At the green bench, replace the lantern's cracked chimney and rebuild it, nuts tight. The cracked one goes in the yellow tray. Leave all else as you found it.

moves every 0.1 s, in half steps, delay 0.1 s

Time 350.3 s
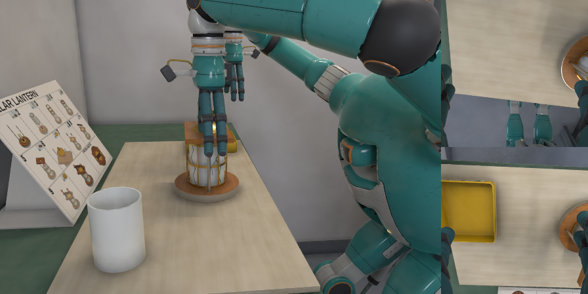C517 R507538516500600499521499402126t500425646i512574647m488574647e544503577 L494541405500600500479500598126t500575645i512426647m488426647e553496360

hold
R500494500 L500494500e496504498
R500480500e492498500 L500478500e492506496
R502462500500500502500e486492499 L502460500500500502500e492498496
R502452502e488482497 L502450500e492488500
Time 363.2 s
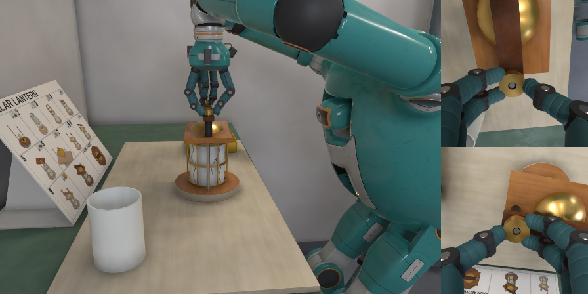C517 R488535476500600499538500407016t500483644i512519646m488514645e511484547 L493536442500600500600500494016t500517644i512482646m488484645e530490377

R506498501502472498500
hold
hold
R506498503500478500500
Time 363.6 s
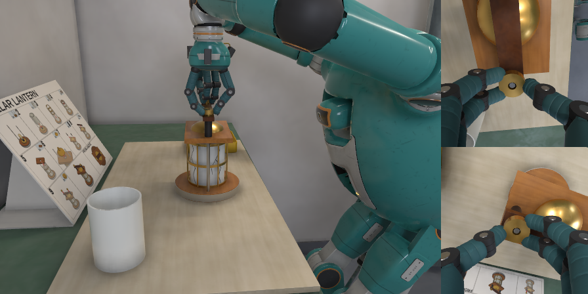C517 R488535475500600500546499411016t500483644i512518646m488514645e510485547 L493536442500600500600500494016t500517644i512482646m488484645e530490377

R506498503500464500500
R506498503502472500500
hold
hold
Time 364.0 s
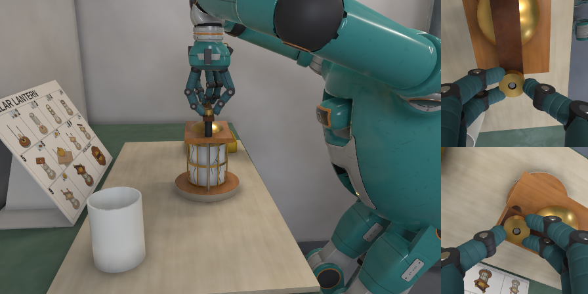C517 R488535475500600500559500419016t500483644i512518646m488514645e510486547 L493536443500600500600500494016t500517644i512482646m488484645e530490377

R506498503500480500500
R504498502500464500500
R504500502502470500500 Li500533482
hold
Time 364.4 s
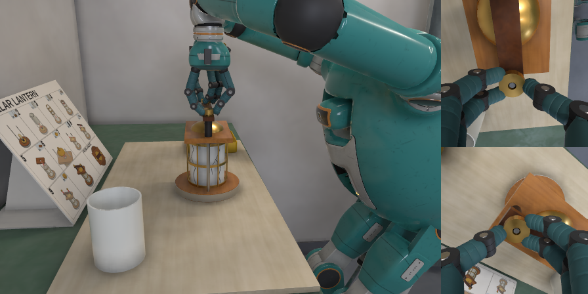C517 R488535475500600499572499430016t500483644i512518646m488514645e510487547 L493536443500600500600500494016t500517644i512482646m488484645e530490377

hold
R504498501500454500500t500535479i500467483m500473486 L500498500t500467480i500531484m500527487
R502498498500408500500t500531482i500470485m500476488 L500498502500492498500t500470484i500528486m500524489
R502498498502388500500t500529484i500472487m500478490e497508496 L500498502500450500500t500473486i500526487m500522491
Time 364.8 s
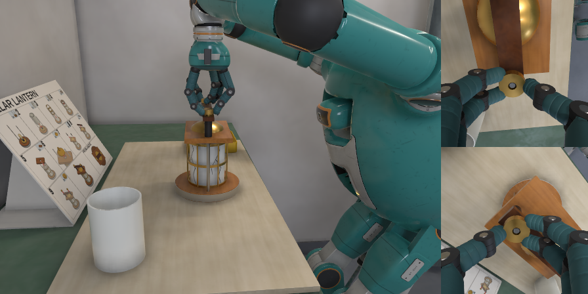C517 R488535475500600499594499467016t500483644i512518646m488514645e509488546 L493536443500600500600500501016t500517644i512483646m488484645e530490377

R502498498502388500500t500527486i500473488m500479491 L500498502500406500500t500474487i500525488m500520491
R502498498500388500500t500526487i500474489m500480492 L500498502500386500500t500475488i500523489m500519492
R502498500500390500500t500525488i500475489m500481492 L500498502500382498500t500476488m500518492e505480505
R502498500500390500500i500476489 L498498502500382498500t500477489i500522490m500518493
